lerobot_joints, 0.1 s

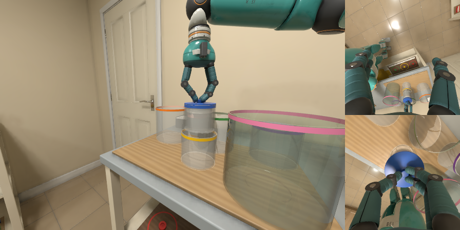R joints 93 84 -64 107 -75 99 -14, 425 -317 1078, -1 -2 -100, -51 -86 3, 5, tips 0 -9 145, 12 14 146, -12 12 146. L joints 133 79 -83 94 -55 112 44, 387 268 1271, 0 0 -100, 100 -8 1, 126, tips 0 75 145, 12 -74 147, -12 -74 147. Torso joints 476. Base. Head -35 10. Camera 184 -54 1085, 81 -56 -18, -57 -82 0
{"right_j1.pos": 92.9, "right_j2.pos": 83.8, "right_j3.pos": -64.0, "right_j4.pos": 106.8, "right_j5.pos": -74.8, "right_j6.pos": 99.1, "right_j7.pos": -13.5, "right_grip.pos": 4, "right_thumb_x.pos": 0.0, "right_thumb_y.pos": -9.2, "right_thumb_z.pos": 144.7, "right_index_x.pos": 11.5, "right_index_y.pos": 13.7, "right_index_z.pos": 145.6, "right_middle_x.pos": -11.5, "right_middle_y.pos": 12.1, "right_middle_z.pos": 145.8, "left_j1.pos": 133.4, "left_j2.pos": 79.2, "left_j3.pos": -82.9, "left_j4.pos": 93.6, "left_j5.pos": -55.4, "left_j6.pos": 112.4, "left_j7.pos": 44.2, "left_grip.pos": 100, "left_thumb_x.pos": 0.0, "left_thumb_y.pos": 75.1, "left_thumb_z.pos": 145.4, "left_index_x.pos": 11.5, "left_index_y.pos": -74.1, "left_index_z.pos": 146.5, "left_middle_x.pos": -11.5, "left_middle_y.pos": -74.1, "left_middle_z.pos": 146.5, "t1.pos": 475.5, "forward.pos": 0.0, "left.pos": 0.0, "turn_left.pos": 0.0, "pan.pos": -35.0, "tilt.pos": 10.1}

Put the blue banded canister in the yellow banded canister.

{"right_j1.pos": 91.9, "right_j2.pos": 84.0, "right_j3.pos": -64.2, "right_j4.pos": 107.5, "right_j5.pos": -75.4, "right_j6.pos": 97.9, "right_j7.pos": -13.4, "right_grip.pos": 0, "right_thumb_x.pos": 0.0, "right_thumb_y.pos": 9.0, "right_thumb_z.pos": 135.5, "right_index_x.pos": 11.5, "right_index_y.pos": -1.0, "right_index_z.pos": 138.8, "right_middle_x.pos": -11.5, "right_middle_y.pos": -2.3, "right_middle_z.pos": 139.7, "left_j1.pos": 133.4, "left_j2.pos": 79.2, "left_j3.pos": -82.9, "left_j4.pos": 93.6, "left_j5.pos": -55.4, "left_j6.pos": 112.4, "left_j7.pos": 44.2, "left_grip.pos": 100, "left_thumb_x.pos": 0.0, "left_thumb_y.pos": 75.1, "left_thumb_z.pos": 145.4, "left_index_x.pos": 11.5, "left_index_y.pos": -74.1, "left_index_z.pos": 146.5, "left_middle_x.pos": -11.5, "left_middle_y.pos": -74.1, "left_middle_z.pos": 146.5, "t1.pos": 475.6, "forward.pos": -0.1, "left.pos": 0.0, "turn_left.pos": 0.0, "pan.pos": -35.0, "tilt.pos": 10.1}
